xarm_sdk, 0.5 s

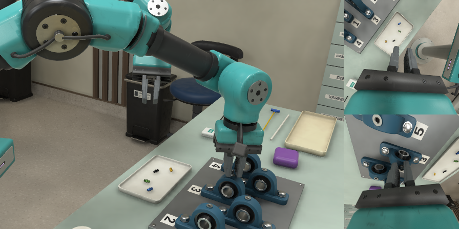R 759 -35 92, 0 0 -100, -100 -8 0, 13. L 556 123 182, 5 -63 -78, -100 -9 1, 16. Camera 631 -807 521, -2 93 -38, 100 5 7
right.set_servo_cartesian([759.0, -34.9, 91.8, 179.8, -0.1, -85.2])
right.set_gripper_position(118)
left.set_servo_cartesian([556.3, 123.0, 182.4, 179.2, -38.8, -84.2])
left.set_gripper_position(141)

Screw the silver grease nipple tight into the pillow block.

right.set_servo_cartesian([759.0, -34.8, 91.4, 180.0, 0.4, -25.0])
